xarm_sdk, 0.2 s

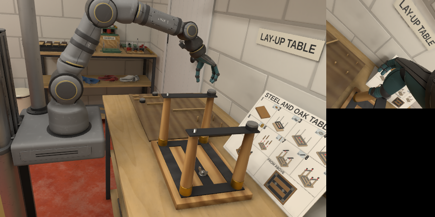R 588 44 286, 0 0 -100, 100 -9 0, 46, tips 13 10 104, 20 69 105, 5 69 105. Base. Camera 119 -835 571, 30 87 -40, 95 -29 9
arm.set_servo_cartesian([587.7, 44.3, 285.9, 180.0, 0.0, 84.7])
arm.set_gripper_position(488)
arm.move_thumb(12.9, 10.2, 104.3)
arm.move_index(19.9, 69.0, 105.0)
arm.move_middle(5.2, 69.1, 105.1)
base.move(0.0, 0.0, 0.0)

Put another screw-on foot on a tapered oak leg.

arm.set_servo_cartesian([566.3, 111.0, 260.6, 180.0, 0.0, 87.7])
arm.set_gripper_position(490)
arm.move_thumb(13.0, 9.8, 104.3)
arm.move_index(19.9, 69.6, 105.0)
arm.move_middle(5.2, 69.7, 105.1)
base.move(0.0, -0.1, 0.0)
